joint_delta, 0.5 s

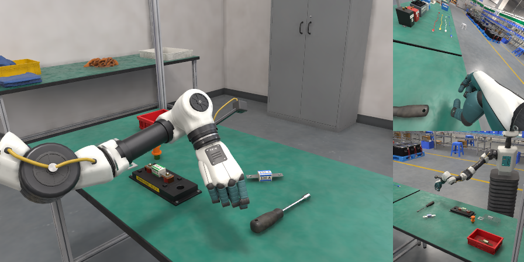R joints 35 40 60 -7 -103 115, 408 -673 118, 16 -18 -97, -73 -68 1, 8, tips 18 30 106, 18 64 108, 7 43 74, -10 40 66, -21 39 59. Torso joints 351. Base. Camera -169 -882 513, 83 43 -35, 45 -89 -4

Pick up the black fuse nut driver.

R501499499498500500501t500500500i500500500m500500500r500500500l500500500 B449426574
